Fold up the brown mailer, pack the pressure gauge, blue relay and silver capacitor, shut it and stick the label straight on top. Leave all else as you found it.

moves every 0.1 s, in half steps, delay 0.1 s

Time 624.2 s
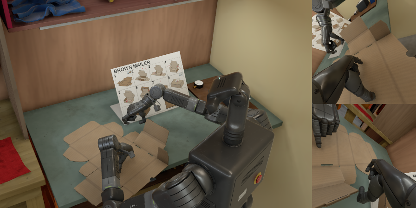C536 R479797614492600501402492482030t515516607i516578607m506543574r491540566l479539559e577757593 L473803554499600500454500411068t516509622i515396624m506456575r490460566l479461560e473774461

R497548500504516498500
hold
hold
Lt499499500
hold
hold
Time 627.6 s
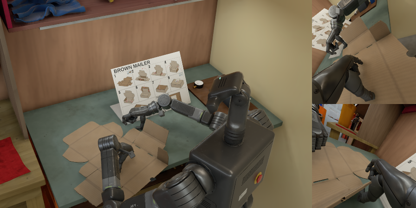C536 R475797610459588478409458501029t515517606i516578607m506543574r491540566l479539559e583768587 L473803554499600500454500411067t515509623i515397624m506456575r490460566l479461560e473774460

R473466472496508502500
R471474468497506500500t503499500 Lt499499500
R469482464502508497500t502498500
R468492463506510492500
R463502459512512486500t501497500
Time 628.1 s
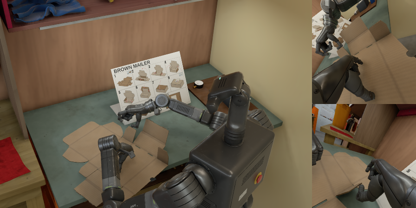C536 R469789604457588480410458508028t518518606i516578607m506543574r491540566l479539559e583768587 L473803553499600500454500411067t515509622i515397624m506456575r490460566l479461560e473774460

R460514460515514481500t500497501 Lt500499500
R458526463518516481500t498496501
R457522467516514487500
R462522466510510492500t498498500
R470526467t499499500
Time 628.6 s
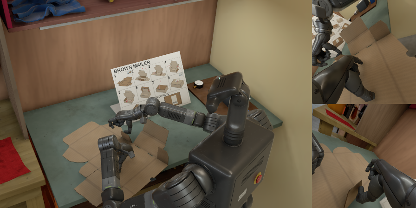C536 R460793596468595496406469514031t517515607i516578607m506543574r491540566l479539559e575767585 L473803553499600500454500411067t516509622i515397624m506456575r490460566l479461560e473774460

R473534469t499500499
R478540475
R484542481 Lt500499500
R489540488t500500499
R493528493
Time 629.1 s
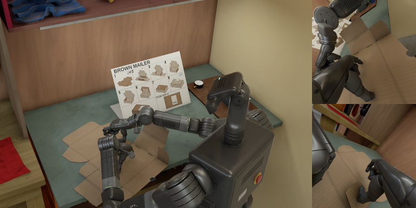C536 R455801590469595497406470515030t516515607i516578607m506543574r491540566l479539559e570770579 L473803553499600500454500411067t516509622i515397624m506456575r490460566l479461560e473774460

R497508498
R505482506
R515454518t501499500
R529432539
R543434554 Lt500499500
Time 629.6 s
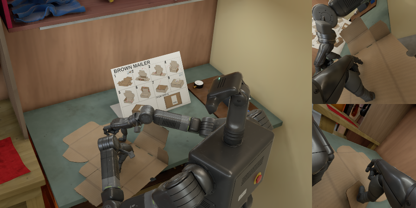C536 R456797591469595497406470515030t516516607i516578607m506543574r491540566l479539559e570769580 L473803553499600500454500411067t516509622i516397624m506456575r490460566l479461560e473774461

R554446569
R558458570501498498500
R549462539503486492500
R532462500504474483500
R522460476507468480500e491454528 Lt501499501
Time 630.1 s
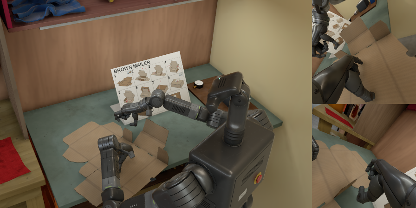C536 R469785604472596496404472510030t516516607i516578607m506543574r491540566l479539559e579764589 L473803553499600500454500411067t516509622i515397624m506456575r490460566l479461560e473774460

R518462474507468480500
R513476485505478486500
R505490493
hold
hold
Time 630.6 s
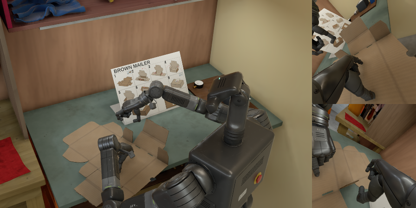C536 R472780599483599496402483491030t516516607i516578607m506543574r491540566l479539559e577756593 L473803553499600500453500411067t516509623i515397624m506456575r490460566l479461560e473774461

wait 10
Li501512503
Lt501500500
hold
hold
hold
hold
Lt502500500
hold
hold
hold
hold
hold
hold
Li502512503
hold
Lt502500500
hold
hold
hold
hold
hold
Rt500500502i499501503
Rt502494510i498508512
Rt501485515i498518516
Rt499477514i500523512
Rt498480507i501514505 Li501512503
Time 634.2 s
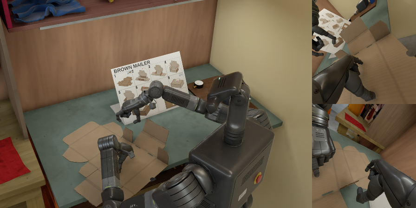C536 R472780599483599496402483491041t517509617i514588620m506543574r491540566l479539559e577756593 L473803554499600500453500412067t516509623i515397624m506456575r490460566l479461560e473774461

Rt500488501i501508500
Rt499495498
hold
hold
R513486478501490496500t500499500 L498508486491490503500t500489503i500513503
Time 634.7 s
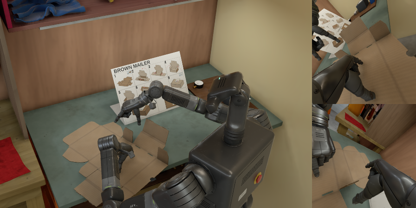C536 R472780599483599496402483491070t515489623i515605624m506543574r491540566l479539559e577756593 L473803553499600500453500412067t516509623i515397625m506456575r490460566l479461560e473774461

R526472450503478492500 L495486482492482504500t499486501i500514501
R533470425506472492500 L492470470495478504500t500484495i500516498
R530482409507470490500 L491462457499478504500t499489490i500511495
R526500396505472489500 L490470442502478504500t500489484i500507487
R519518389504472491500 L488484430503478502500t499496491i500509485
